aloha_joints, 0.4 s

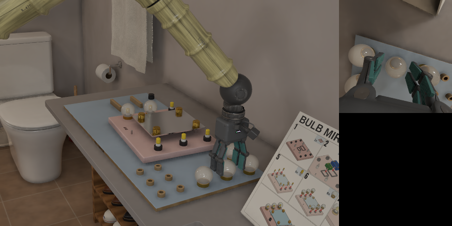R joints 133 29 -20 85 -6 -42 70, 723 -662 55, 0 0 -100, -98 18 0, 66. Torso joints 568. Camera -125 -1363 652, 61 70 -38, 76 -65 4
[2.322, 0.501, -0.344, 1.479, -0.098, -0.738, 1.226, 0.59, 0.568]

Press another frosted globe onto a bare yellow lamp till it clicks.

[2.315, 0.502, -0.341, 1.479, -0.096, -0.731, 1.225, 0.59, 0.568]
